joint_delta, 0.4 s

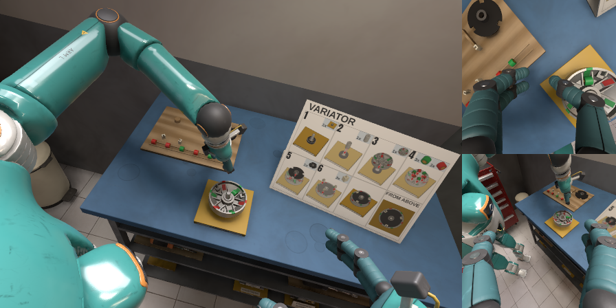R joints 63 52 -16 99 125 -90 50, 403 -98 330, -25 83 -50, 97 25 -5, 126, tips 0 -75 146, 12 74 147, -12 74 147. L joints 92 73 -86 119 -107 82 -13, 463 280 113, 28 24 -93, 17 -97 -20, 29, tips 0 24 146, 12 -22 147, -12 -22 146. Torso joints 481. Base. Camera 217 -133 687, 37 55 -75, 90 -41 14

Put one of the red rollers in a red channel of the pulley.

R500500500499500500500500 L433612502467529457505500t500500500i500500500m500499500 B500500500
